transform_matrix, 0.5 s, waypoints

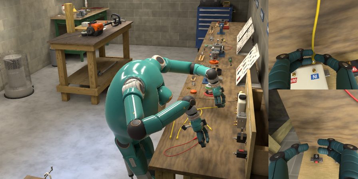R 438 -346 105, 42 -10 -90, 2 99 -10, 21, tips 0 -20 129, 12 18 130, -12 18 130. L 499 204 70, 38 1 -93, 26 96 11, 2, tips 0 11 129, 12 -8 131, -12 -9 131. Base. Camera 520 -1679 954, -30 88 -38, 95 31 -3
right matrix: -0.909 0.023 0.415 0.438 -0.019 0.995 -0.098 -0.346 -0.415 -0.097 -0.904 0.105; gripper: 0.021; thumb: 0.000 -0.020 0.129; index: 0.012 0.018 0.130; middle: -0.012 0.018 0.130
left matrix: -0.889 0.264 0.375 0.499 0.287 0.958 0.008 0.204 -0.357 0.114 -0.927 0.070; gripper: 0.002; thumb: 0.000 0.011 0.129; index: 0.012 -0.008 0.131; middle: -0.012 -0.009 0.131
base: 0.000 0.000 0.000

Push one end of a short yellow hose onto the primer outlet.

right matrix: -0.910 0.024 0.414 0.438 -0.019 0.995 -0.099 -0.346 -0.415 -0.098 -0.905 0.104
left matrix: -1.000 0.002 -0.011 0.514 -0.001 0.974 0.226 0.307 0.011 0.226 -0.974 0.071; gripper: 0.000; thumb: 0.000 -0.002 0.121; index: 0.012 0.004 0.124; middle: -0.012 0.002 0.124
